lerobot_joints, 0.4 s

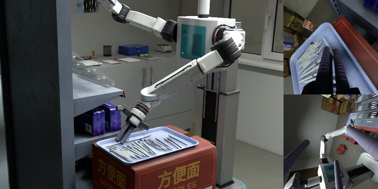R joints 126 68 87 92 131 85 -45, 566 -228 1418, 17 91 -37, 85 -32 -41, 116. L joints 91 37 55 87 21 45 51, 793 218 812, 71 0 -70, -35 -87 -36, 15. Torso joints 760. Camera 1714 1500 1436, -61 -75 -25, -78 63 2
{"right_j1.pos": 125.8, "right_j2.pos": 68.5, "right_j3.pos": 86.5, "right_j4.pos": 91.9, "right_j5.pos": 131.4, "right_j6.pos": 85.2, "right_j7.pos": -45.3, "right_grip.pos": 100, "left_j1.pos": 90.7, "left_j2.pos": 37.0, "left_j3.pos": 55.2, "left_j4.pos": 87.3, "left_j5.pos": 21.1, "left_j6.pos": 44.9, "left_j7.pos": 50.6, "left_grip.pos": 13, "t1.pos": 760.3}

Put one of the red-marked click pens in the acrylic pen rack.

{"right_j1.pos": 125.8, "right_j2.pos": 68.4, "right_j3.pos": 86.5, "right_j4.pos": 91.8, "right_j5.pos": 131.4, "right_j6.pos": 85.3, "right_j7.pos": -45.4, "right_grip.pos": 100, "left_j1.pos": 90.5, "left_j2.pos": 36.9, "left_j3.pos": 55.1, "left_j4.pos": 87.1, "left_j5.pos": 21.2, "left_j6.pos": 44.8, "left_j7.pos": 50.6, "left_grip.pos": 9, "t1.pos": 760.2}
